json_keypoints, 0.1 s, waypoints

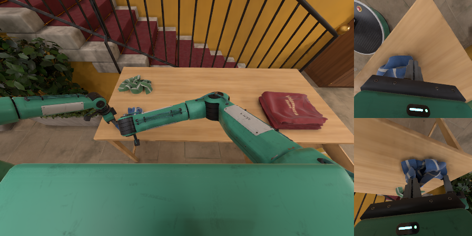R 472 240 930, 54 17 -82, -45 88 -12, 3. L 515 410 861, -4 -3 -100, 82 57 -5, 2. Base. Head 0 57. Camera 125 4 1531, 54 0 -84, 0 -100 0
{"right": {"points": [407.3, 219.6, 1028.8, 477.3, 229.7, 931.2, 467.2, 249.6, 928.6]}, "left": {"points": [519.1, 413.1, 980.8, 523.6, 415.9, 860.4, 505.7, 403.4, 861.5]}, "base": [0.0, 0.0, 0.000], "head": [0.002, 1.001]}

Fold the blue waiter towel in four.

{"right": {"points": [417.4, 218.1, 1040.7, 481.2, 222.7, 938.6, 469.4, 241.4, 934.5]}, "left": {"points": [517.8, 411.7, 1001.4, 523.4, 415.3, 881.1, 504.9, 403.3, 881.9]}, "base": [0.0, -0.2, 0.000], "head": [0.006, 0.984]}
